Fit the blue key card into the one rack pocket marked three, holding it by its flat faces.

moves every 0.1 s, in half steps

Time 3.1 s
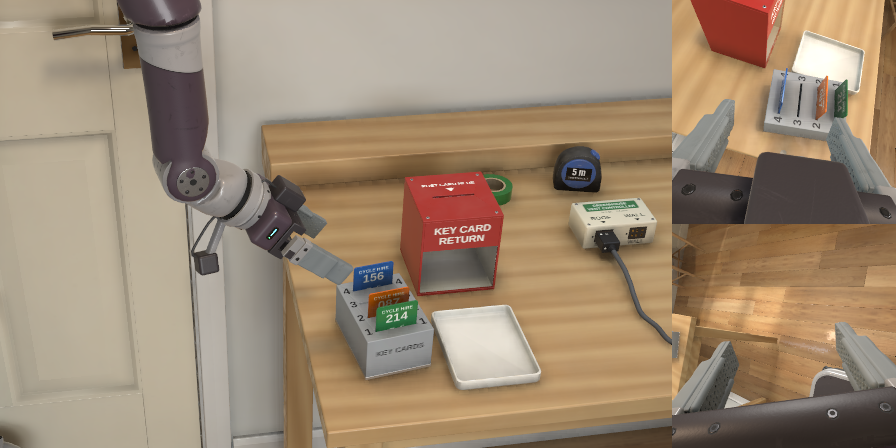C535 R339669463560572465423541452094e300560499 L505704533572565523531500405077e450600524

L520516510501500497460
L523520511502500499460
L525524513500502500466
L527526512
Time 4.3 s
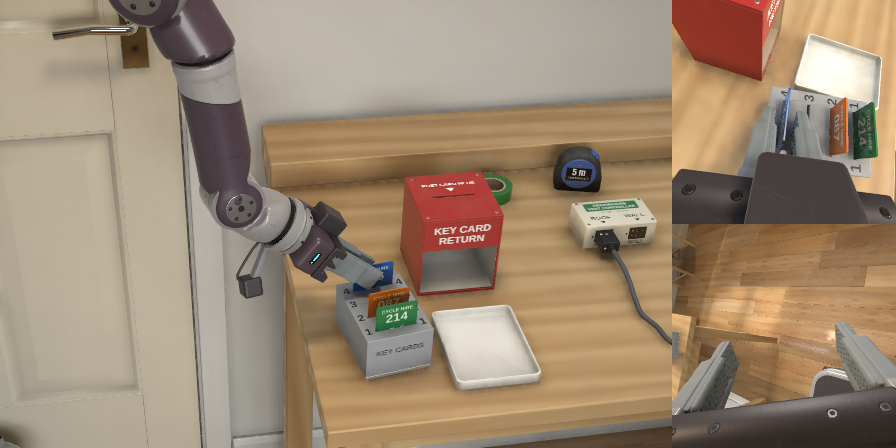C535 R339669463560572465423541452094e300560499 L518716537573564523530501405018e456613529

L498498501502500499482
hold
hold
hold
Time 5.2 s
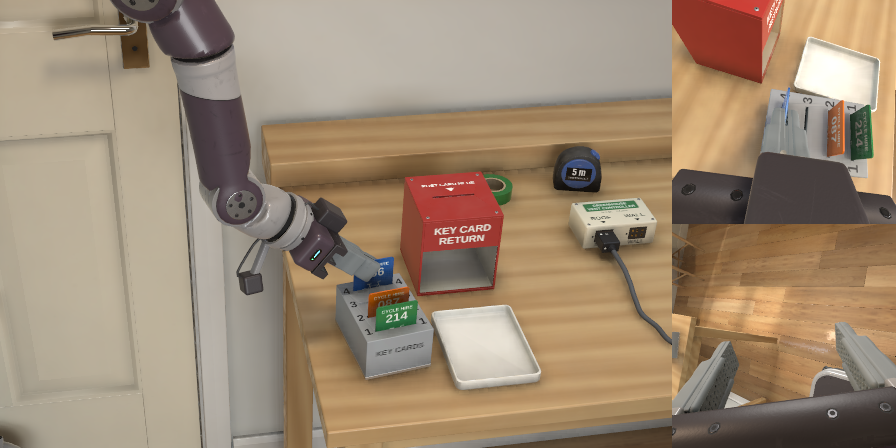C535 R339669463560572465423541452094e300560499 L518714537573564524530501405001e456612529

L498462501
L498458501
L498458501
L498458501
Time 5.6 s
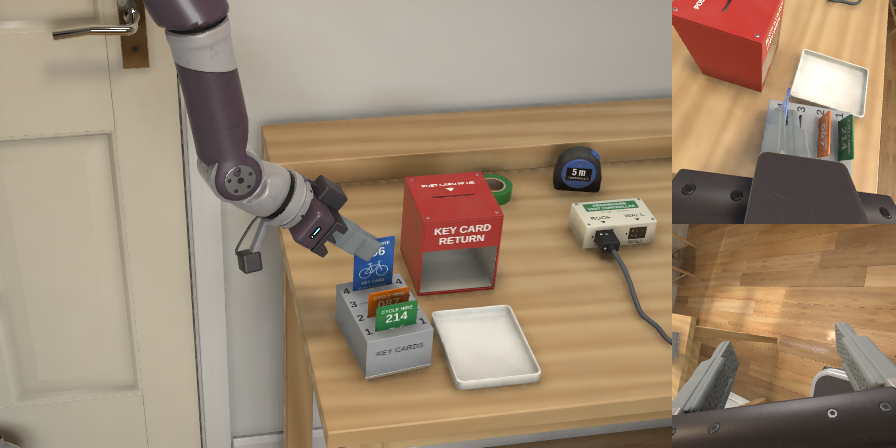C535 R339669463560572465423541452094e300560499 L518705537573564524530501405001e455604529

L500462500
L502468493
L503474484
L505486475
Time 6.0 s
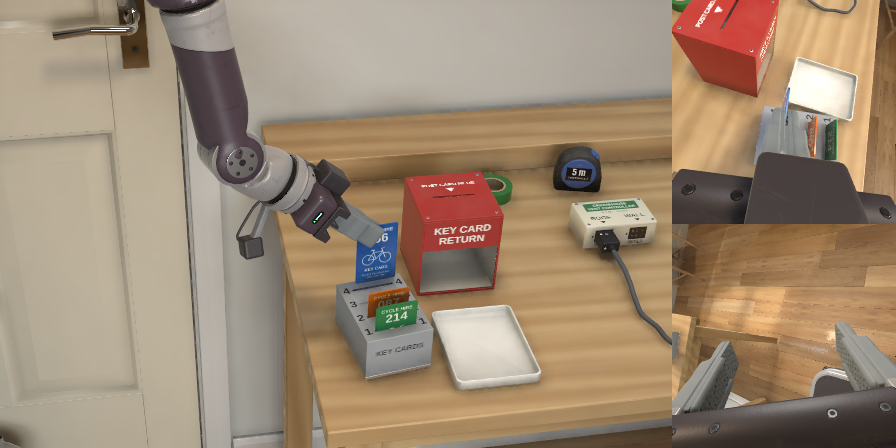C535 R339669464560572465423541452094e300560499 L518699535573564524530501405001e453599528

L506498473
L505510477
L504514488
L501510496
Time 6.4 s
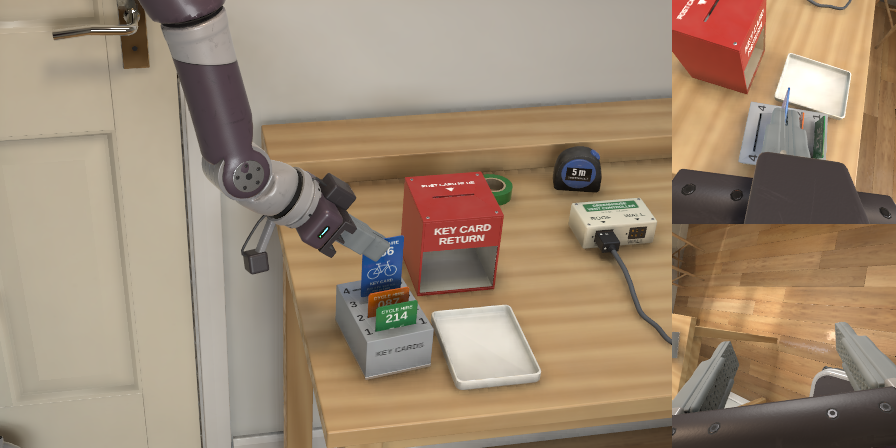C535 R339669463560572465423541452094e300560499 L520702531573564524530502405001e453601525

hold
hold
hold
hold
L498502501497500499500
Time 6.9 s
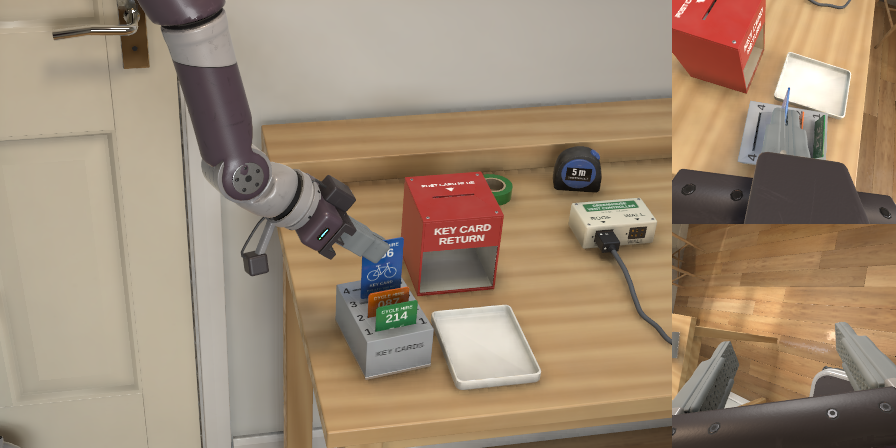C535 R339669463560572465423541452094e300560499 L520702531573564524530501405001e453602525

L498504501
L497506503
L497506503
L498508501
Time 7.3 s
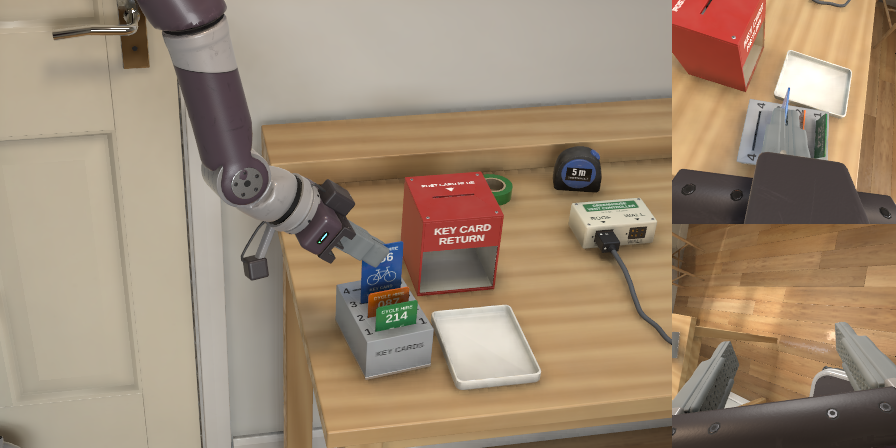C535 R339669463560572465423541452094e300560499 L520704531573564523530500405001e454603525

L498508501
hold
hold
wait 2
L498506501
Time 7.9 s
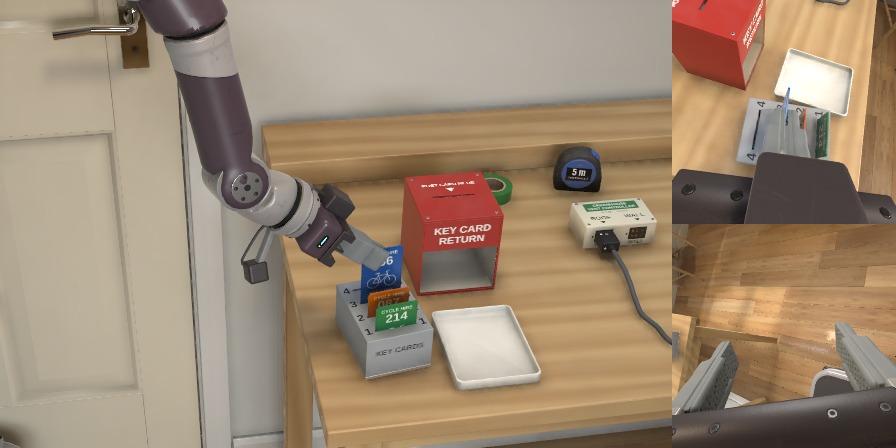C535 R339669463560572465423541452094e300560499 L520705531573564523530500405001e454604525

L498516501
L498524501
L497530503
L497530503500500500500
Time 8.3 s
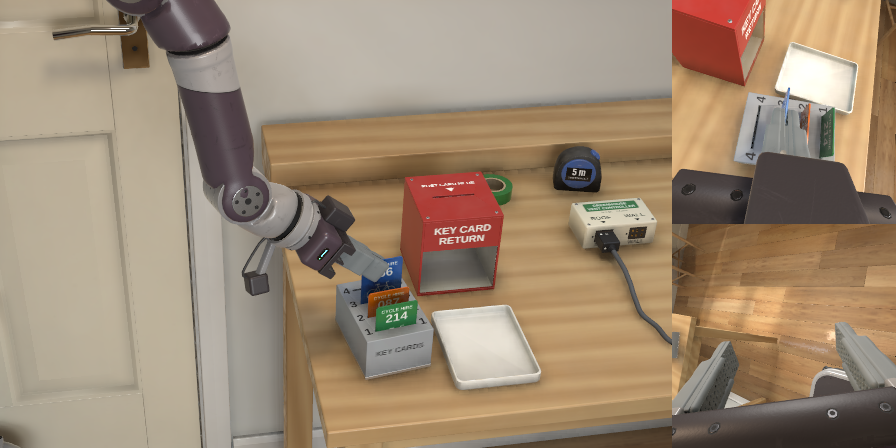C535 R339669463560572465423541452094e300560499 L520711531573564523530500405001e455609525

L498528501
L498522501
L496514501
L496508501
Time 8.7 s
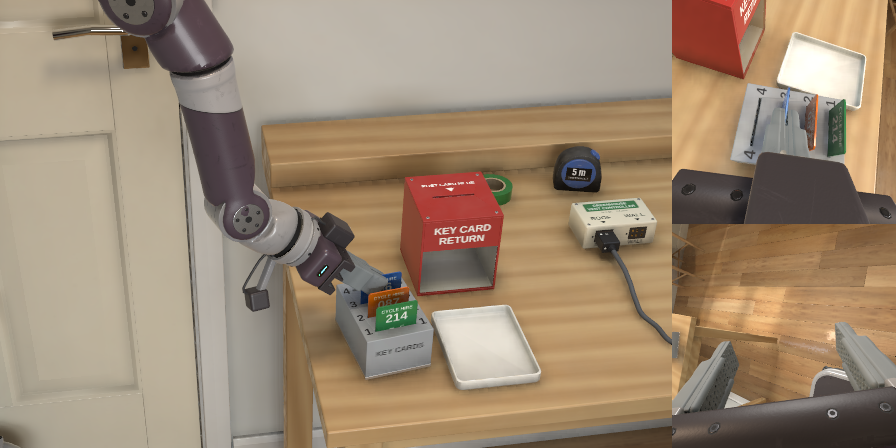C535 R339669463560572465423541452094e300560499 L520716531573564523530500405001e456614525

hold
hold
hold
L499500503500500500517
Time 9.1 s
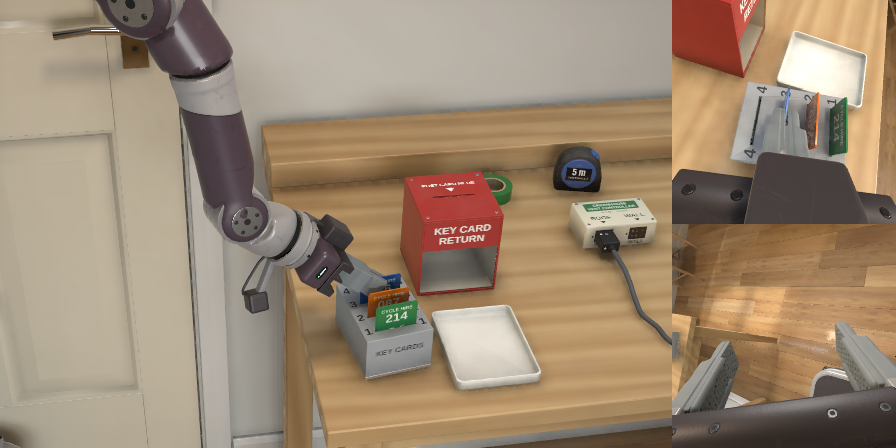C535 R339669463560572465423541452094e300560499 L520716531573564523530500405001e456615525

hold
hold
hold
L489488497
